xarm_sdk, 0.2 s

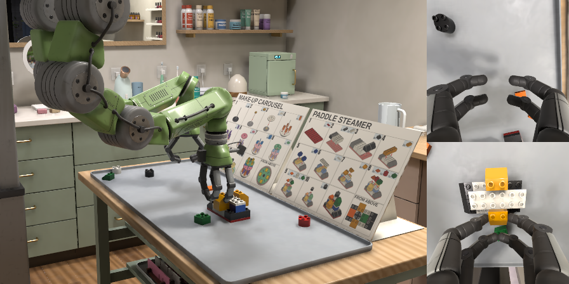R 442 -62 887, 0 0 -100, 1 -100 0, 29, tips 18 -22 146, 18 23 147, -18 7 142, -18 -6 142. L 516 275 898, 0 -1 -100, 94 -33 0, 33, tips 18 24 131, 18 -24 131, -18 -24 131, -18 24 130. Base. Camera -249 -1289 1348, 48 85 -21, 87 -49 0
right.set_servo_cartesian([442.2, -62.3, 887.3, -179.9, -0.2, 0.6])
right.set_gripper_position(194)
right.move_thumb(18.2, -21.5, 145.8)
right.move_index(18.4, 23.3, 146.5)
right.move_middle(-18.4, 7.0, 141.7)
right.move_ring(-18.4, -6.5, 141.9)
left.set_servo_cartesian([516.1, 274.7, 897.7, -180.0, 0.4, 70.9])
left.set_gripper_position(219)
left.move_thumb(18.5, 24.2, 130.8)
left.move_index(18.4, -24.3, 130.5)
left.move_middle(-18.4, -24.3, 130.6)
left.move_ring(-18.4, 23.7, 130.2)
base.move(0.0, 0.0, 0.0)

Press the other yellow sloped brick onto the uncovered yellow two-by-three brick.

right.set_servo_cartesian([442.2, -62.6, 889.6, -179.8, 0.0, 0.6])
right.set_gripper_position(207)
right.move_thumb(18.2, -23.5, 145.8)
right.move_index(18.4, 24.3, 145.5)
right.move_middle(-18.4, 8.0, 140.7)
right.move_ring(-18.4, -7.4, 140.9)
left.set_servo_cartesian([530.8, 228.8, 891.7, -179.9, 0.4, 65.4])
left.move_thumb(18.4, 24.2, 130.8)
left.move_index(18.4, -24.1, 130.4)
left.move_middle(-18.4, -24.4, 130.5)
left.move_ring(-18.4, 23.6, 130.3)
base.move(-0.1, -0.1, 0.0)
